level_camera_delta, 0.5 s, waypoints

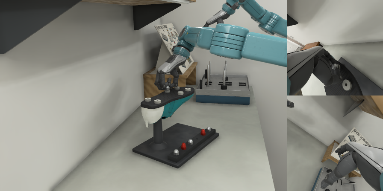R 334 117 1323, 0 100 0, -88 0 48, 96, tips 15 -12 123, 21 106 124, 4 106 125. L 79 274 998, 0 100 0, 81 0 58, 10, tips 18 -28 106, 18 -63 107, 6 -43 74. Base. Camera 470, -1 28 96, 100 5 0

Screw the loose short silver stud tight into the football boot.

R500499499 L498500499500611500490t500494499i501506498m500500495 B500500500
